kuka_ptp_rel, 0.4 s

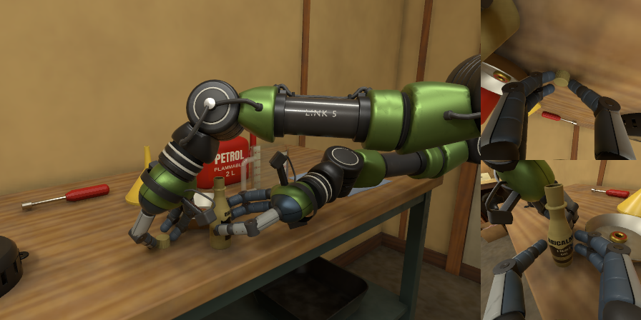R joints -28 20 71 63 -26 35, 727 124 44, 95 17 -26, 18 -98 0, 41, tips 0 -30 145, 12 29 146, -12 29 146. L joints -5 46 46 -18 -57 -103, 830 136 21, 30 -40 -87, 57 81 -17, 19, tips 0 19 146, 12 -17 147, -12 -16 147. Torso joints 580. Camera 643 609 266, 11 -97 -23, -99 -11 -1

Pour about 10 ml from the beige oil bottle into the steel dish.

R: GRIP(17.4)
R: SET_thumb({thumb_x 0.0, thumb_y 6.0, thumb_z 0.0})
R: SET_index({index_x 0.0, index_y -4.8, index_z 0.0})
R: SET_middle({middle_x 0.0, middle_y -4.8, middle_z 0.0})
L: PTP_REL {A1 0.01, A2 -0.05, A3 0.10, A4 0.01, A5 -0.04, A6 -0.02}
L: GRIP(0.0)
L: SET_thumb({thumb_x 0.0, thumb_y -3.4, thumb_z -1.5})
L: SET_index({index_x 0.0, index_y 5.6, index_z -1.9})
L: SET_middle({middle_x 0.0, middle_y 3.9, middle_z -1.2})
